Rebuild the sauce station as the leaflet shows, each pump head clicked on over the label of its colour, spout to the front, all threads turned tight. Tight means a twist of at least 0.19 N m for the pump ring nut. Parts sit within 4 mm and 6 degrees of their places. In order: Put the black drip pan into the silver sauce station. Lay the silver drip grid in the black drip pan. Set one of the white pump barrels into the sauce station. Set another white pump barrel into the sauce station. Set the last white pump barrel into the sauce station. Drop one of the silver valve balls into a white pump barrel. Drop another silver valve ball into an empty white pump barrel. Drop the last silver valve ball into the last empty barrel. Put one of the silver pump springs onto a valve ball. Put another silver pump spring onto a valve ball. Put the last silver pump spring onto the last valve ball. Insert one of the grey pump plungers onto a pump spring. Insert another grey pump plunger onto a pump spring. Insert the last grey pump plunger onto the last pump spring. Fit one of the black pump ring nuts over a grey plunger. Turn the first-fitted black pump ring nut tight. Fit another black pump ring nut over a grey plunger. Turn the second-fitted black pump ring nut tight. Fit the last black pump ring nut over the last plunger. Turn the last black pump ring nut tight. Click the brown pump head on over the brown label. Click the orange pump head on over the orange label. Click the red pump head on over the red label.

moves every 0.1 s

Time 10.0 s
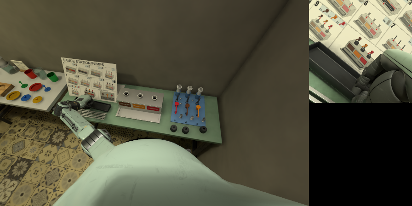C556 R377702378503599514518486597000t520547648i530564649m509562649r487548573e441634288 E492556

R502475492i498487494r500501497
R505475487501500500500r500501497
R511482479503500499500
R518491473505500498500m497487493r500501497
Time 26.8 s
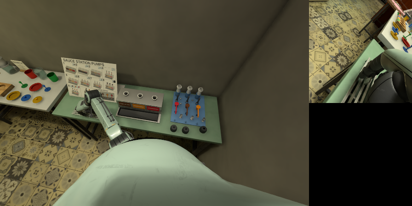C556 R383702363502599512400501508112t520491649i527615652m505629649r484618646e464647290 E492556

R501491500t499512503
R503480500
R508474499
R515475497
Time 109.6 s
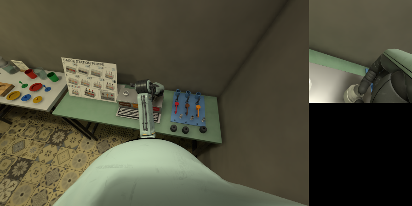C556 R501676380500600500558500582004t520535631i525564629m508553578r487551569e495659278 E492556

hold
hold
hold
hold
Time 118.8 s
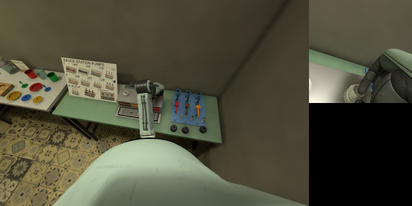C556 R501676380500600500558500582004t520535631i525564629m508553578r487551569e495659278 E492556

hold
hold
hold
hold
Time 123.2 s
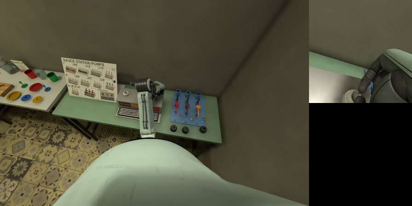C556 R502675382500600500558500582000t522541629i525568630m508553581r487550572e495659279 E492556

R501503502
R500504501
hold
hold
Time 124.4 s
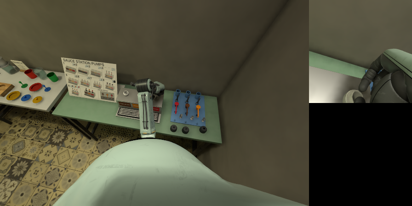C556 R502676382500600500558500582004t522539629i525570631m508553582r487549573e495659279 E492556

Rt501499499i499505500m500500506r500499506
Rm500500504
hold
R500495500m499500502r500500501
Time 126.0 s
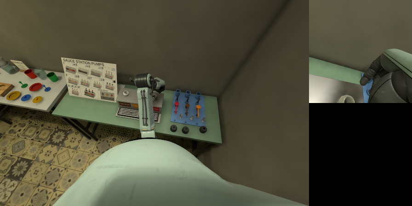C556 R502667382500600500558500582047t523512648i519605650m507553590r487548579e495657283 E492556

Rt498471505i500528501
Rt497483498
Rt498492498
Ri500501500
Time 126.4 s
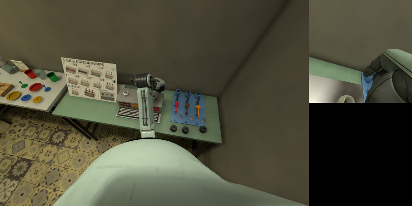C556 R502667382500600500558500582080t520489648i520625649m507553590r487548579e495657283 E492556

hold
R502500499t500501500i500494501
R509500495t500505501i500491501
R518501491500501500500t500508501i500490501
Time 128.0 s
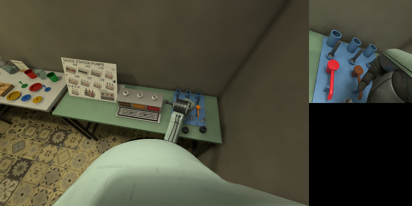C556 R549689357499600500565501576021t519528649i520584650m507552589r487548579e504664258 E492556

R507505496t501502499i501491499m500500498r500500498
Rt500501500i500497500m501500500r500500501
R500499500t500505500m500500501r500500501
hold
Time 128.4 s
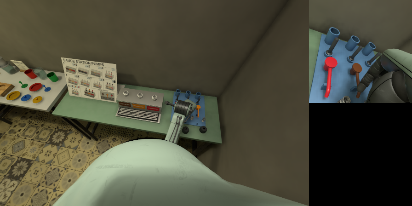C556 R550690356499600500565501576017t520530649i520580650m508552589r487548580e504664257 E492556

R500501500i500498500m499500500
R498506502t500502500i500501500
R496511503
R496515503i500501500m501500500
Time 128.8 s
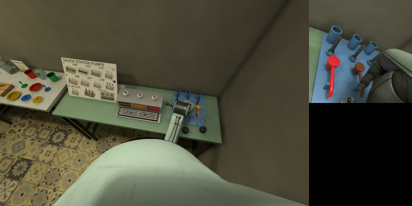C556 R549693357499600499565501576015t520532649i521580650m507552589r487548580e504664257 E492556

R497518502
R499515501
R500511500
R500506500
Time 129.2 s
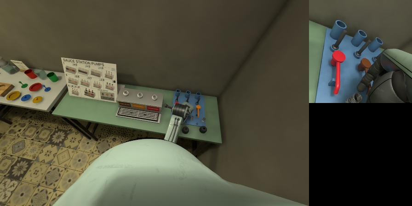C556 R549699358499600499565501576015t520532649i521580650m508552589r487548580e503664255 E492556

hold
hold
Rt500502500i500498500
Rt499506500i500495500
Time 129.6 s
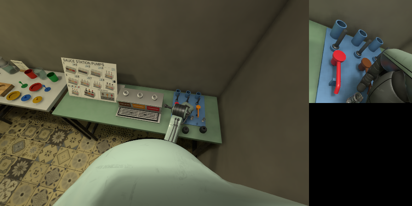C556 R549699358499600500565501576014t520533649i521579650m508552589r487548580e503664255 E492556

Rt499509500i500494500
Rt500505500i501494500
Rt501505500i501494500
Rt501502499i501497499r500500499
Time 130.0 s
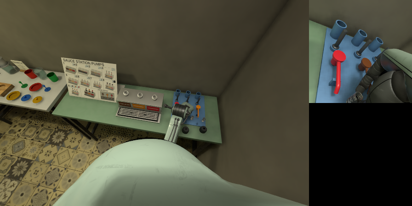C556 R549699358499600500565501576005t519539649i521573651m508552589r487548580e503664255 E492556

Rt501506498i501494498m500500497r500500497
Rm500500496r500500496
Rt500507498i500494498
Rm500500496r500500496
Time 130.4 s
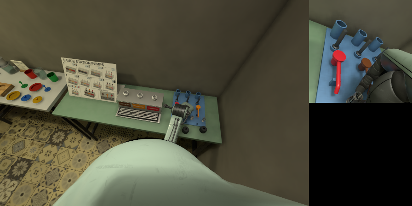C556 R549699358499600500565501576004t519540648i521573650m508552585r487548576e503664255 E492556

Rm500500496
Rt501507499m500500496r500500497
Ri501494499m500500496r500501497
R500498500
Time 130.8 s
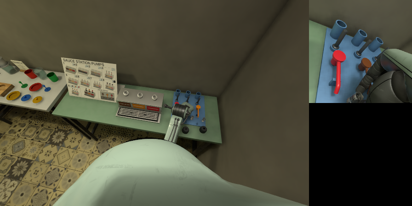C556 R549699358499600500565501576004t519540649i521573650m509553580r487549572e503664255 E492556

R500489500m500501497r500501497
R499478500
R495471501t502506498r500501498
R490467503
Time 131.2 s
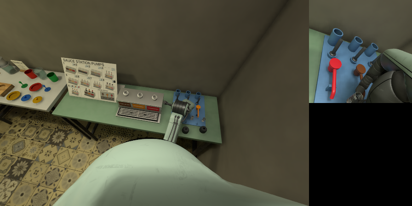C556 R547689358499600500565500576004t519540649i521573650m509554578r487550569e503664257 E492556

R478466508
R467467512
R461467514
R459467514
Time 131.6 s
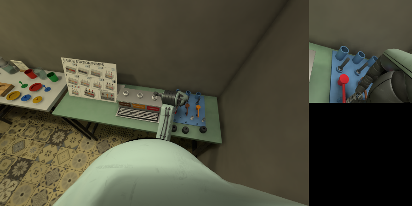C556 R535676362500600500565500576004t519540649i521573650m509554578r487551569e503663264 E492556

R457471515500500500500
R455476516
R452481516
R451486516
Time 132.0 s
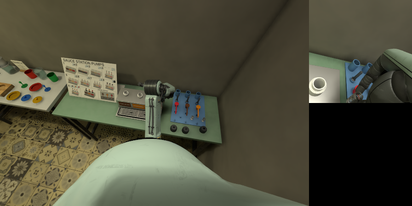C556 R513664370500600500565499576004t520540649i521573650m509554578r487551569e499660275 E492556

R450491517
R449496517
R449499517
R450501517
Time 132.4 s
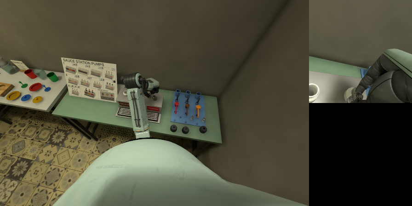C556 R490663378501600500565500576004t520540649i521573650m509554578r487551569e490657283 E492556

R450501517500500500500
R449500517
R450500517
R450500517
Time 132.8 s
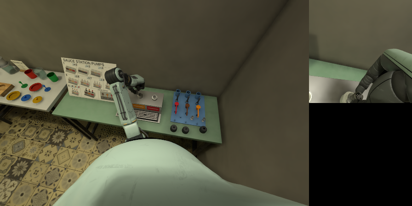C556 R468663385501600499565500576004t520540649i521573650m509554578r487551569e480652291 E492556

R452500516
R456500515
R467500511
R478500507
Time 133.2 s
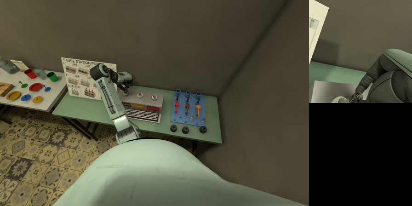C556 R451663391501600499565500576004t520540649i521573650m509554578r487551569e471645297 E492556

R489500503
hold
R501500500
hold
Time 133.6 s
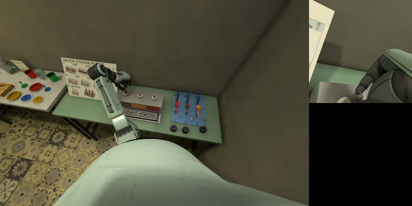C556 R449663392501600500565500576004t520540649i521573650m509554578r487551569e469644298 E492556

R501501500
R501506500501500501500
R501511499
R501513499500500501500
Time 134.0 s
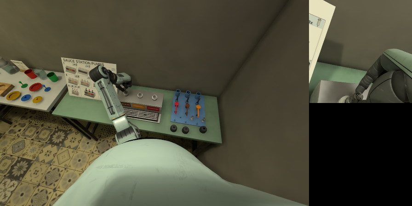C556 R449666391500600501565500576004t520540649i521573650m509554578r487551569e470645297 E492556

R500514500
R500513500
R500511500
R500506500
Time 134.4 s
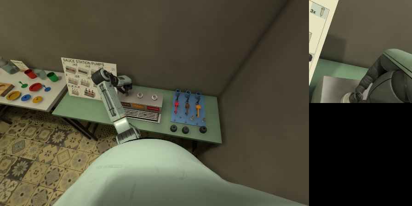C556 R450672391499600500565500576004t520540649i521573650m509554578r487551569e471647295 E492556

hold
hold
Rt500503499i500497499
Rt501500500i500499500
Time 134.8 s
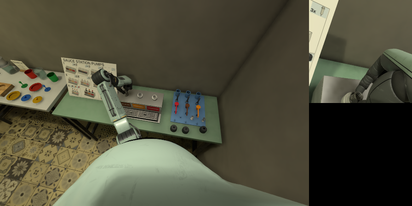C556 R449672391499600500565500576005t519539649i521573650m509554578r487551569e471647295 E492556

Rt500499500i500501500
Ri500501500
Rt500499500i500501500
Rt500499500i500501500
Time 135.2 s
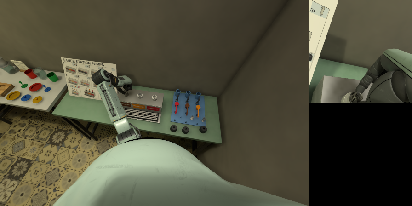C556 R449672391499600500565500576007t520538649i521575651m509554578r487551569e471647295 E492556

Rt500497500i500503500
hold
Rm500498504r500499505
Rm500498505r500499506
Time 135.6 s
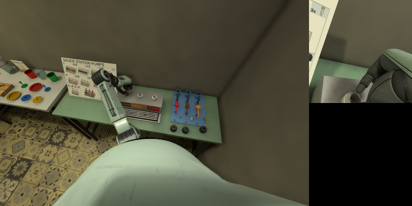C556 R449672391499600500565500576010t519535649i521578651m509552580r487550571e471647295 E492556

R500494499m500500504r500498508
R501484499m500500503r500499506
R511480496t500497500i499502499m499500503
R528486491m499500503r500500502
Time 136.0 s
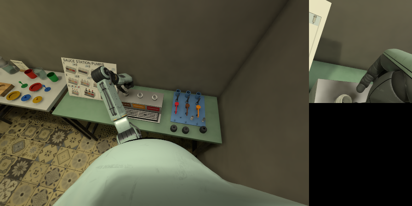C556 R452666391499600501565500576011t519535649i521578650m508552584r487548578e471647296 E492556

R542494487t500497500m500500503
R549500485m500500503r500500501
R550502484m500500503
R550502484
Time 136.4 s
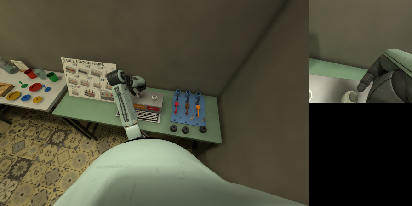C556 R471665384499600501565500576015t519532649i520580650m508552588r487548580e481653289 E492556

R549502485m500501502
R550503485
R550503484
R551503484
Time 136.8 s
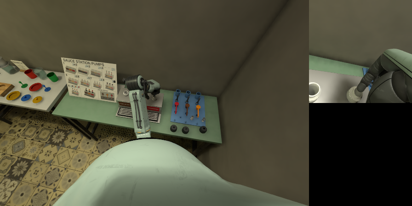C556 R496667376498600501565501576015t519532649i520580650m508553590r487548580e491658281 E492556

R550504484500500499500
R549506484
R549509484
R549511485
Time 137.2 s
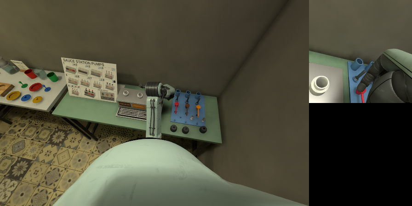C556 R519670369499600501565500576015t519532649i520580650m508553590r487548580e499661273 E492556

R548513485
R548516485
R547518485
R547519485
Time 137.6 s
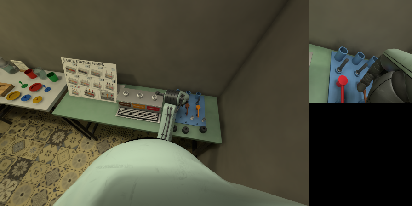C556 R540677363499600501565500576015t519532649i520580650m508553590r487548580e504663265 E492556

R547519485
R546519485
R545518486
R543518487
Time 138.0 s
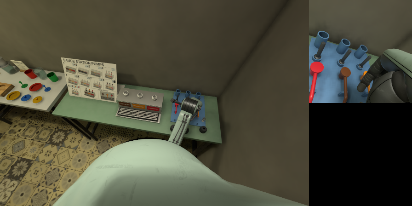C556 R560685356499600500565501576015t519532649i520580650m508553590r487548580e507663261 E492556

R536515488
R526510492
R515506496500500498500
R505503498
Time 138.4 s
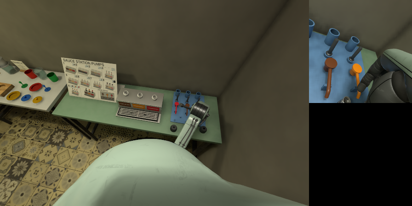C556 R570690353500600500565500576015t519532649i520580650m508553590r487548580e509663260 E492556

hold
hold
hold
hold
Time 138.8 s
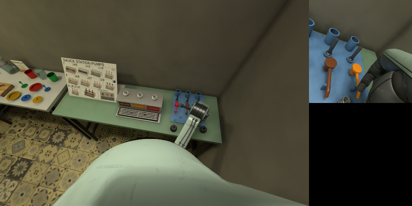C556 R570690353500600501565499576015t519532649i520580650m508553590r487548580e509663260 E492556

R498506502
R497512503
R497516503
R497517502
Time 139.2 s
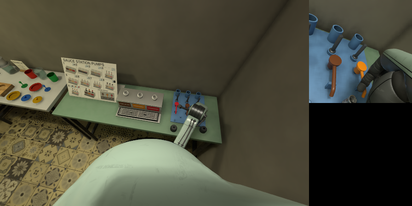C556 R569695354500600500565500576015t519532649i520580650m508553590r487548580e509663259 E492556

R498515501
R500511500
R500506500
R500502500
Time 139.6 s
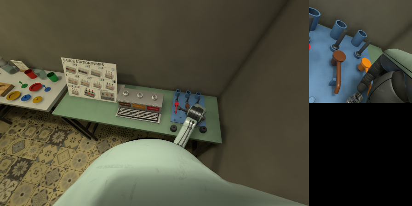C556 R568699354500600500565500576015t519532649i520580650m508553590r487548580e508664258 E492556

hold
Rt500502500
Rt500505500i500496500
Rt500509500i501493500
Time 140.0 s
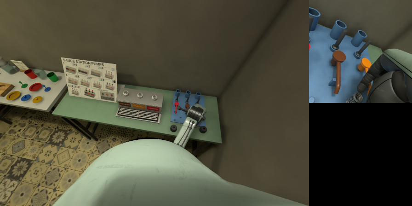C556 R569699354500600501565500576011t519535649i520578650m508553590r487548580e508664258 E492556

Rt500504500i501490500
Rt500504500i500496500
Rt500501500i500501500
Rt501506498i501499499m500500498r500500499
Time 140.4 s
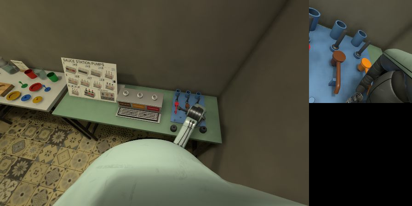C556 R569699354500600501565499576006t519538649i521574650m508553590r487548580e508664258 E492556

Rt501507498i501496499m500499496r500500496
Ri501494498
Rm500500496r500500496
Rm500500496r500500497
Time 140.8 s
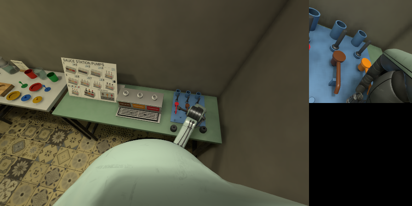C556 R569699354500600501565499576004t520540648i522573649m508552585r487549575e508664258 E492556

Ri500495499m500500496r500500497
Rm500500496r500500497
R500498500m500500496r500501497
R500490500
